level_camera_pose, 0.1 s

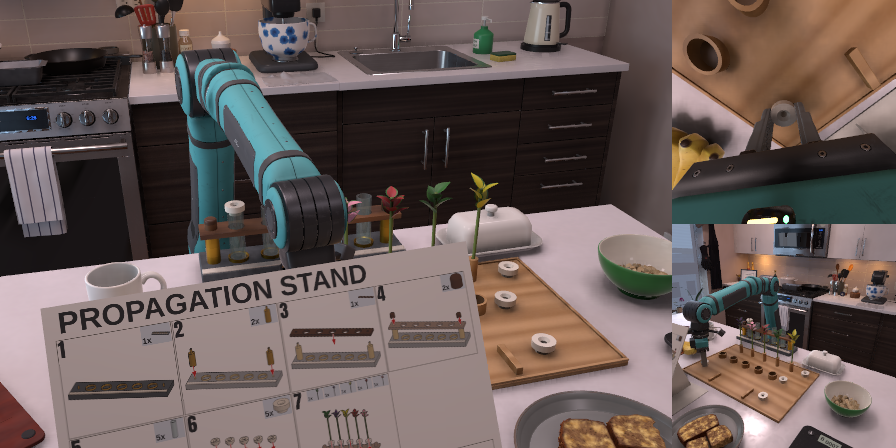R -38 548 735, 0 100 1, 95 0 -32, 31. Camera 582, 0 42 91, 100 1 0
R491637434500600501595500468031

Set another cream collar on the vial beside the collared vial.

R490622435500600501595500468025
